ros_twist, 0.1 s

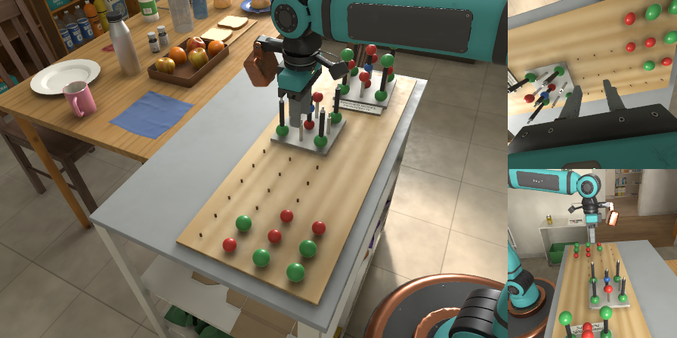R 548 -113 200, 0 -1 -100, 0 100 -1, 40. Camera 288 502 689, 39 -61 -69, -88 -47 -7

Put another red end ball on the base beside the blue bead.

twist: {linear: {x: -0.042, y: 0.209, z: -0.109}, angular: {x: 0.00, y: 0.00, z: 0.00}}
gripper: {position: 0.040}
